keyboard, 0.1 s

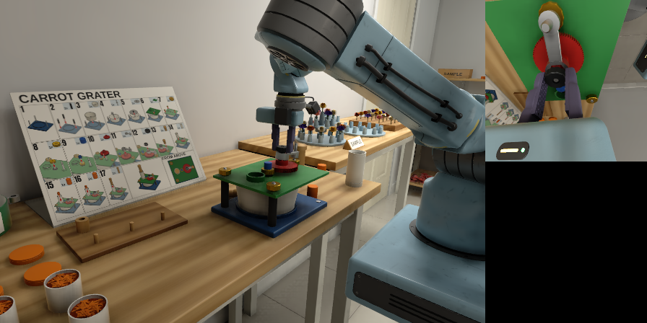R 107 178 743, 0 100 1, 83 1 -55, 25. Camera 328, 0 28 96, 100 -2 0

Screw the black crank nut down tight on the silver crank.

> d1 q4 z11
